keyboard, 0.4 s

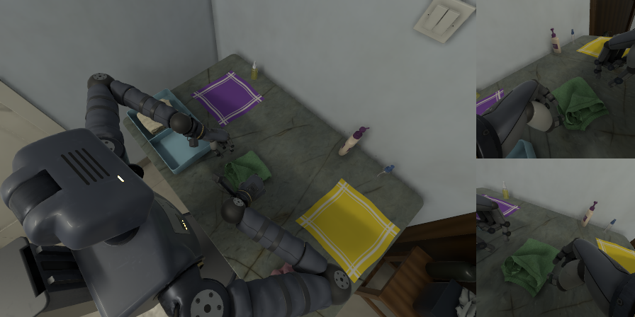R 19 769 275, -16 92 35, 80 -9 59, 10, tips 15 29 124, 16 65 125, 7 43 74, -10 41 66, -21 39 59. L -65 769 399, 22 92 -32, -92 9 -38, 11, tips 15 -29 124, 15 -66 125, 6 -44 74, -10 -40 66, -21 -39 60. Base. Camera 876, -2 90 44, 100 2 0

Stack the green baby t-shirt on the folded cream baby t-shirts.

R> d38 r7 w12 k2 q1 j2 x1 L> d24 r7 w26 k1 j3
